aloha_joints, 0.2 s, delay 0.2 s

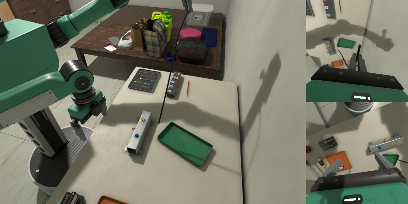R joints 105 32 -91 93 -77 97 -119, 606 -131 1090, 0 0 -100, 0 100 0, 110. L joints 121 43 -90 50 106 -91 -78, 750 426 1328, 45 -27 -85, 89 7 45, 6. Torso joints 603. Camera 964 -413 1592, -30 65 -70, 91 42 0
[2.110, 0.749, -1.577, 0.875, 1.854, -1.583, -1.368, 0.06, 1.833, 0.558, -1.584, 1.617, -1.345, 1.685, -2.069, 1.00, 0.603]

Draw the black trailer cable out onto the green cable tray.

[2.035, 0.640, -1.556, 0.675, 1.852, -1.503, -1.535, 0.00, 1.833, 0.559, -1.584, 1.619, -1.345, 1.684, -2.068, 1.00, 0.604]
